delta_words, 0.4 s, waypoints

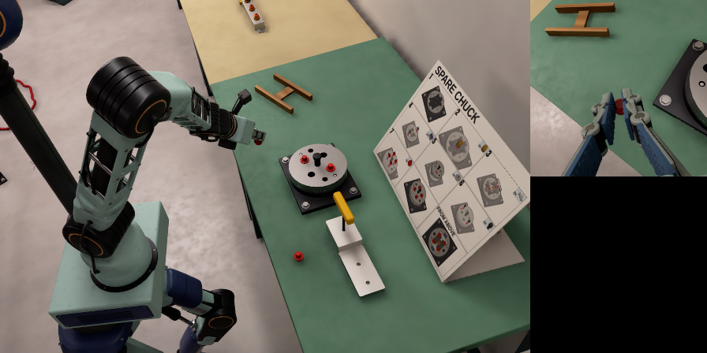R -134 916 961, 29 76 58, 89 1 -46, 12. Base. Camera 1015, -9 75 66, 99 12 0

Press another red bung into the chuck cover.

R right 89 up 18 near 86 tipaway 0 close 12 B500500500
